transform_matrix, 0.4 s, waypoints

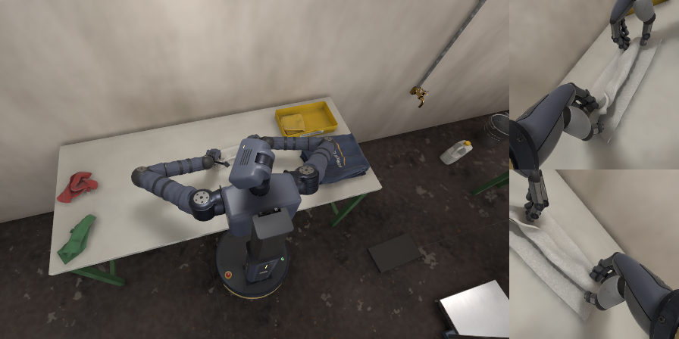R 508 -103 831, 10 5 -99, 91 40 12, 28, tips 15 25 124, 21 68 125, 4 68 125, -12 67 121, -28 70 109. L 468 107 830, 10 -5 -99, -90 42 -12, 29, tips 15 -25 124, 21 -69 125, 4 -69 125, -13 -67 122, -28 -70 109. Base. Camera -368 184 2170, 47 -18 -87, -28 -96 5
right matrix: -0.400 0.910 0.104 0.508 0.916 0.397 0.051 -0.103 0.005 0.115 -0.993 0.831; gripper: 0.028; thumb: 0.015 0.025 0.124; index: 0.021 0.068 0.125; middle: 0.004 0.068 0.125; ring: -0.012 0.067 0.121; little: -0.028 0.070 0.109
left matrix: -0.425 -0.899 0.105 0.468 -0.905 0.421 -0.054 0.107 0.004 -0.118 -0.993 0.830; gripper: 0.029; thumb: 0.015 -0.025 0.124; index: 0.021 -0.069 0.125; middle: 0.004 -0.069 0.125; ring: -0.013 -0.067 0.122; little: -0.028 -0.070 0.109
base: 0.000 0.000 0.000

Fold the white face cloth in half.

right matrix: -0.380 0.924 0.044 0.503 0.925 0.380 0.019 -0.104 0.001 0.048 -0.999 0.833; gripper: 0.045; thumb: 0.015 0.017 0.124; index: 0.021 0.077 0.125; middle: 0.004 0.077 0.125; ring: -0.012 0.077 0.121; little: -0.027 0.079 0.109
left matrix: -0.406 -0.913 0.041 0.464 -0.914 0.406 -0.018 0.109 0.000 -0.045 -0.999 0.832; gripper: 0.045; thumb: 0.015 -0.017 0.124; index: 0.021 -0.077 0.125; middle: 0.004 -0.077 0.125; ring: -0.013 -0.077 0.122; little: -0.028 -0.080 0.109
